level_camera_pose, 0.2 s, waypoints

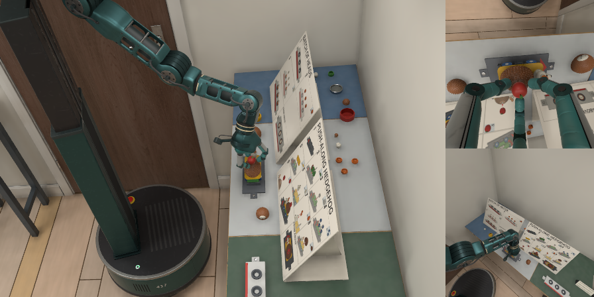R -66 1321 1153, 9 99 13, 57 -16 80, 35, tips 0 -26 152, 22 13 152, -22 13 152. Base. Camera 1417, -9 73 67, 99 12 0
R483830538509599513557484580035t500500500i500500500m500500500 B500500500

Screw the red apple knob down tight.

R483829538512597520550477583035i499500500
